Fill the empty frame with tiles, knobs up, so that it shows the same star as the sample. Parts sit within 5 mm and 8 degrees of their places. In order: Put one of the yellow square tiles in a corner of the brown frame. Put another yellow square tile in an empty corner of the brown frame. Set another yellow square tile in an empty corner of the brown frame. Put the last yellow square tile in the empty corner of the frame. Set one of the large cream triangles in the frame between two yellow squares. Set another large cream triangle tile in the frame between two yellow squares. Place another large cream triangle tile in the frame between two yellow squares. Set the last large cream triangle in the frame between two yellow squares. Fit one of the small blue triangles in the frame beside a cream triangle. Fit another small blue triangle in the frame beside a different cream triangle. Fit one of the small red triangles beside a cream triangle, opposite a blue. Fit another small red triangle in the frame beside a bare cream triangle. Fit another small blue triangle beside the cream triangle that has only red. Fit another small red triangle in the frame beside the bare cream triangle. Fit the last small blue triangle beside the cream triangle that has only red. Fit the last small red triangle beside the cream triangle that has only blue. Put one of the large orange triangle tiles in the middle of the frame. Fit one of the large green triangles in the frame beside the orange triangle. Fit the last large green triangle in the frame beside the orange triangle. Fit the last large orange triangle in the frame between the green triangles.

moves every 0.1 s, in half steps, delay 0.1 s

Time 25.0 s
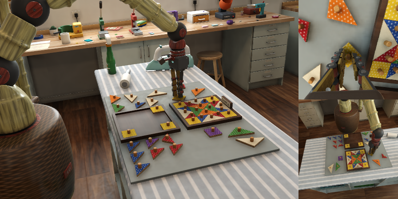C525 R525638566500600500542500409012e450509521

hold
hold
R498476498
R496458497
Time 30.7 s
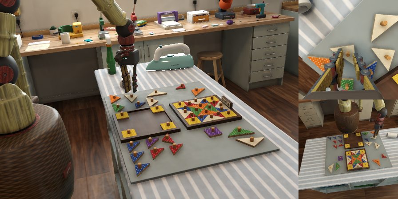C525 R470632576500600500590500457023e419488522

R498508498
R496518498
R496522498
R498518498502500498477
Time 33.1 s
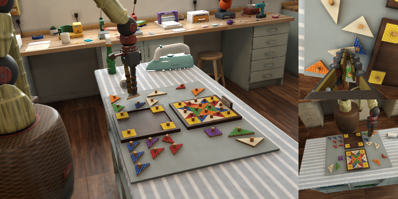C525 R475628558500600500540500408008e419482511

R511498444500566498500
R511496444500566498500
R511496444498566500500
R509498444498564500500
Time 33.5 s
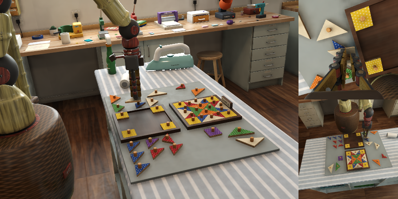C525 R478628546500600501490501401008e419481505

R510502450500558500500
R507504457500550498500
R504506467500538498500
R502504480500524500500
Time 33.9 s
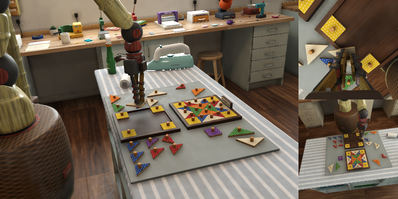C525 R480629535500600500448500415008e420480501

R501502490498512500500
R500498496
hold
hold
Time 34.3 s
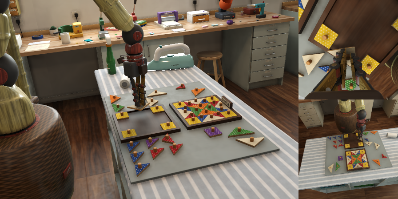C525 R481631533500600500438500421008e421481500

R498508498502498500500
R498518498502496500500
R498522498
R500520498
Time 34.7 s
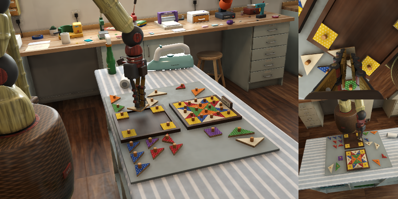C525 R481633533500600500440500420008e423482501

R496516498
R496510498
R496502500
R496498500500500500515
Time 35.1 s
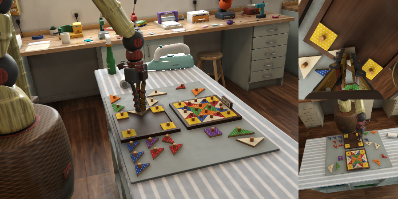C525 R481637533500600500440500420008e425484502

R496498500
hold
hold
hold
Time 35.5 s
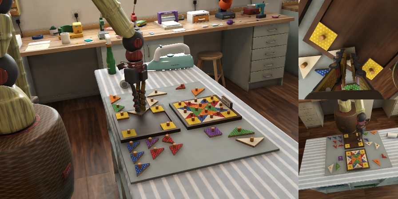C525 R481637533500600500440500420010e425484502

hold
hold
hold
R498484498
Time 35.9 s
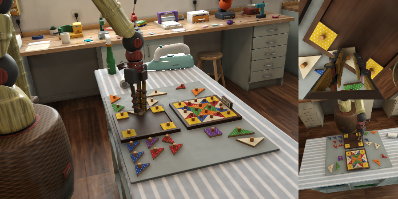C525 R481637533500600500440500420023e425484502

R498472500
R501466510500496500500
R507472525500492500500
R518480552500486500500
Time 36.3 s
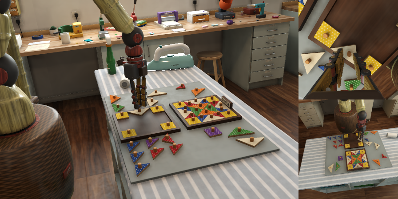C525 R481632535500600500441500419023e423482501

R527488575500480500500
R536492594500474500500
R537496604500470500500
R539496608502470500500
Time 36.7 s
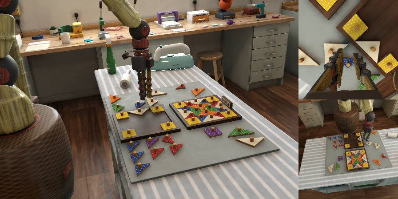C525 R488630553500600500456499410024e426485509

R539498606502472498500
R534500597502474498500
R528502583502476500500
R521504560502482500500
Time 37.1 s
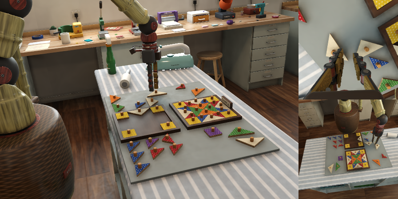C525 R496631576500600499475499403024e432494522

R515504539502490498500
R504500516502496498500
R498496502
hold
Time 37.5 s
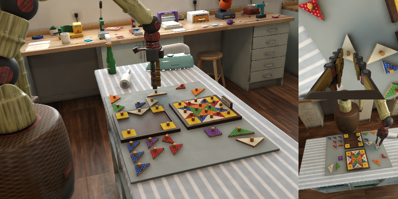C525 R499632583500600499482499402024e435499528

hold
R500508498
R500520498
R498524498
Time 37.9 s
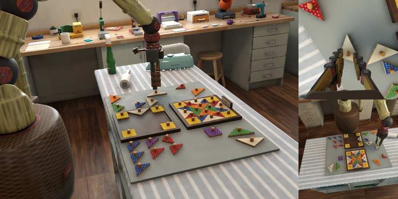C525 R499634583500600500482500402024e435500528

R498518498500500500476
R498510498
R498504498
hold
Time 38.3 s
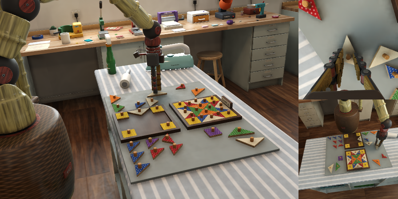C525 R499638583500600500482500402023e436502529

hold
hold
hold
hold
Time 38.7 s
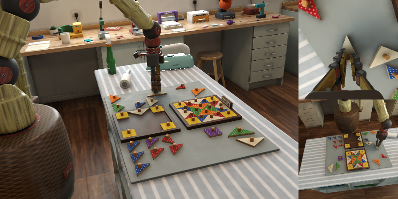C525 R499638583500600500482500402010e437502529

hold
R498476498
R497458494
R496450484
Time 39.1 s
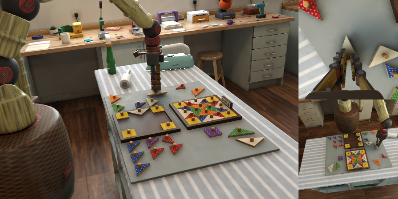C525 R499636583500600500482500402009e436502529

R494458470
R494470446
R491482423
R488490401
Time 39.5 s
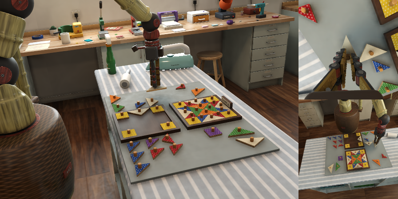C525 R498628574500600500482500402008e433495523

R487494389500498500500
R484498385
R486496387
R486496387
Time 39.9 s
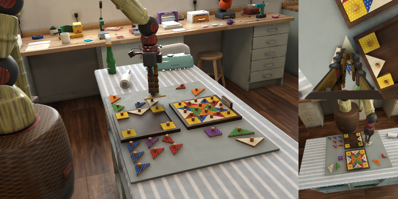C525 R496628550501600501483501401008e430488510

R488496387
R486498385
R486498385
R486498385
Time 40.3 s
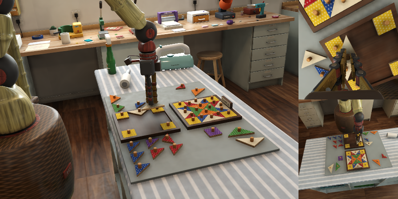C525 R494628525501600501483501401008e427483498

R489498389
R488502399498498502500
R491504412
R492506436498500500500
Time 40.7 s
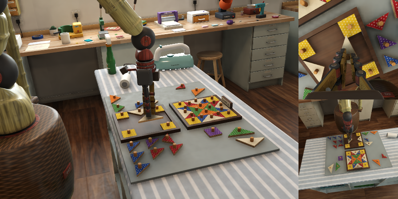C525 R492629502500600501484501401008e425480487

R495504458
R496502480
hold
hold
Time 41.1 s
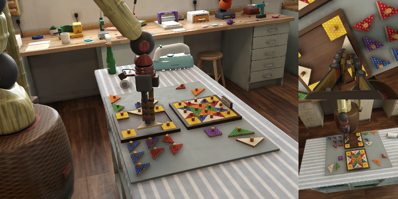C525 R491630494500600500483500401008e425480483

hold
R500508496
R500518496500502500500e527510505
R498522498e529512505
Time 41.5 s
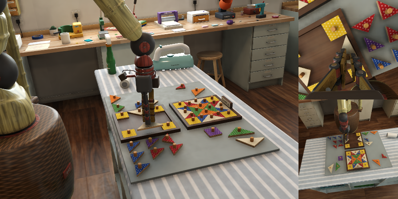C525 R491632494500600500483500401008e426480483

R498520500
R496516498
R500508498
R498502496
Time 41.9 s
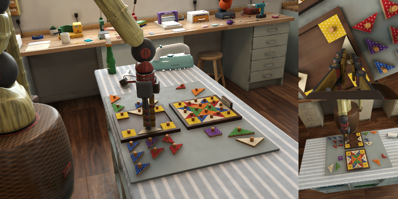C525 R491636494500600500483500402008e429482484

R497500494500500500514
hold
hold
hold
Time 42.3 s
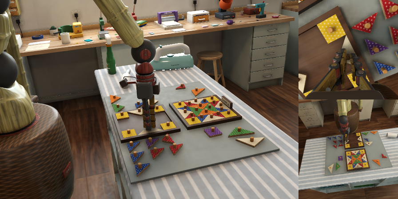C525 R491637494500600500483500402011e430483484

hold
hold
hold
hold
R498484498
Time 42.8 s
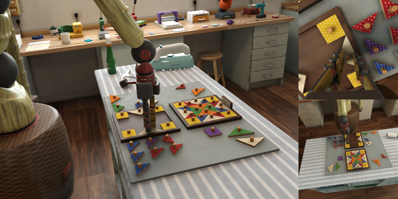C525 R491637494500600500483500402023e430483484

R500472498
R509468495500496500500
R525472491500492500500
R552480482500486500500
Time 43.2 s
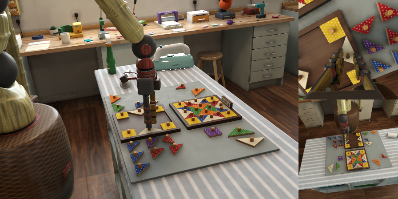C525 R493632493500600500485500401023e428481483

R576488475500480500500
R593494469500472500500
R605496465500468500500
R609496465500468498500
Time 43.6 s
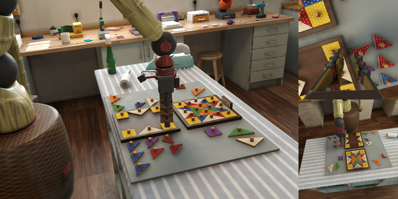C525 R511630488499600500502500400023e436485481

R609496465500468498500
R607496465500468498500
R609496465500468498500
R609496465500468498500
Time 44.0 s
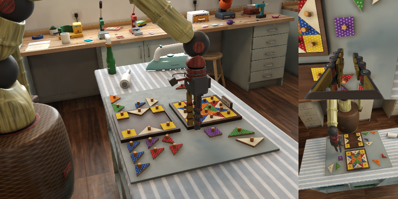C525 R536630480499600500527500404023e451495478

R609496465500468498500
R609498465500468498500
R609498465500470496500
R597502468500472496500
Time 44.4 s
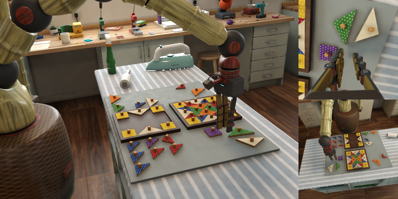C525 R560630473499600500549501413023e465510474

R581504472500476498500
R558504481500482498500
R537502488500488496500
R515500492
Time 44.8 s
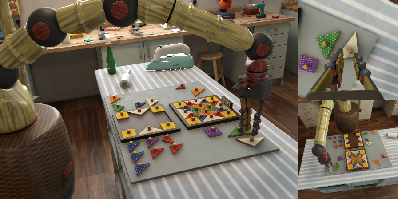C525 R577632468499600500563501422023e476527471

hold
hold
hold
R498508500
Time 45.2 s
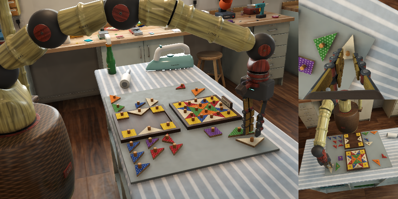C525 R578632467500600500564500423023e477529471

R498518500
R498524500
R498520498500500500477
R496510498
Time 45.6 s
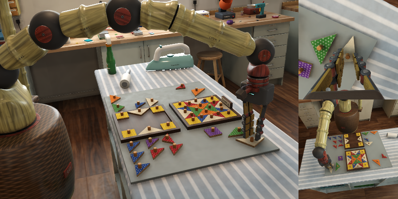C525 R579637468500600500564500423023e478532471

R496502498
hold
hold
hold
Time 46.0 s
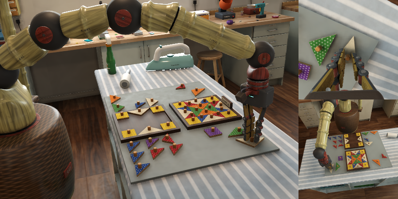C525 R578638468500600500564500423012e478533471

hold
hold
hold
hold
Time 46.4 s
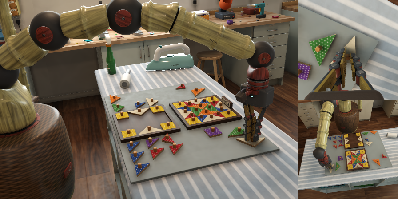C525 R579638468500600500564500423009e478533471

hold
R494496499
hold
hold
